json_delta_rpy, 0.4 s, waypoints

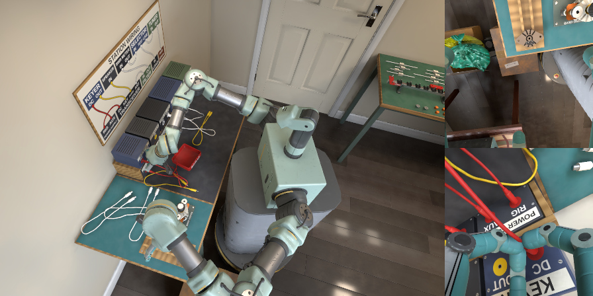R 592 -135 122, 47 -17 -87, 88 18 44, 0, tips 0 -3 131, 12 5 132, -8 3 131. L 456 283 310, 0 0 -100, 0 -100 0, 142, tips 0 82 147, 71 -41 147, -71 -41 147. Base. Camera 352 508 1190, -8 -55 -83, -100 6 5

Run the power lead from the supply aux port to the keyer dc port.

{"right": {"position": {"x": 16.3, "y": -8.0, "z": 1.5}, "rotation": {"roll": 0.2, "pitch": -0.3, "yaw": -0.3}, "grip": 0.15, "thumb": {"thumb_x": 0.0, "thumb_y": 21.8, "thumb_z": -19.6}, "index": {"index_x": -28.3, "index_y": -14.0, "index_z": -30.5}, "middle": {"middle_x": 24.2, "middle_y": -12.5, "middle_z": -28.4}}, "left": {"position": {"x": 1.3, "y": -0.5, "z": -0.5}, "rotation": {"roll": 0.1, "pitch": 0.1, "yaw": 0.0}}, "base": {"forward": -0.3, "left": 0.0, "turn_left": 0.0}}
